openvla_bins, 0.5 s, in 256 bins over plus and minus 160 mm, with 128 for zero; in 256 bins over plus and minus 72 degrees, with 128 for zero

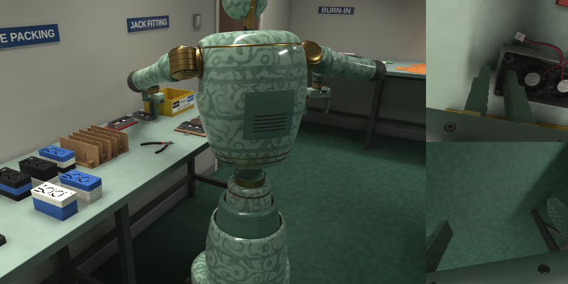R 515 -152 1782, 0 92 38, -96 10 -25, 110. L -305 -140 1846, 0 92 38, -85 -20 49, 17. Base. Camera 607, 0 -92 -38

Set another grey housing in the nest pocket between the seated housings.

128 128 128 128 128 128 255 128 120 125 128 128 128 0 128 128 128
